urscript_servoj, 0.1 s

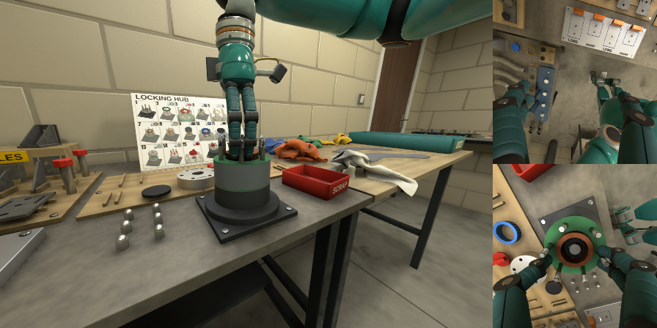R joints 97 81 -63 122 102 -92 -87, 410 -235 978, 0 0 -100, -88 47 0, 67, tips 0 -43 145, 12 41 147, -12 41 147. L joints 27 135 19 85 -44 113 -72, 339 403 1262, 0 0 -100, 0 -100 0, 126, tips 0 75 145, 12 -74 147, -12 -74 147. Torso joints 434. Base. Head -40 15. Camera 175 -60 1019, 74 -62 -26, -64 -77 0
servoj([1.6993, 1.4175, -1.1019, 2.1380, 1.7805, -1.6080, -1.5229]) # right
rq_move(119) # right
set_thumb([0.000, -0.043, 0.145]) # right
set_index([0.012, 0.041, 0.147]) # right
set_middle([-0.012, 0.041, 0.147]) # right
servoj([0.4747, 2.3565, 0.3287, 1.4837, -0.7691, 1.9793, -1.2575]) # left
rq_move(0) # left
set_thumb([0.000, 0.075, 0.145]) # left
set_index([0.012, -0.074, 0.147]) # left
set_middle([-0.012, -0.074, 0.147]) # left
set_torso([0.434])
set_base([0.000, 0.000, 0.0000])
set_head([-0.6977, 0.2617])

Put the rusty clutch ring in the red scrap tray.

servoj([1.6821, 1.4164, -1.1072, 2.1460, 1.7621, -1.5922, -1.5198]) # right
rq_move(138) # right
set_thumb([0.000, -0.038, 0.145]) # right
set_index([0.012, 0.036, 0.147]) # right
set_middle([-0.012, 0.036, 0.147]) # right
servoj([0.4763, 2.3562, 0.3286, 1.4834, -0.7693, 1.9802, -1.2572]) # left
set_base([0.000, 0.000, -0.0001])
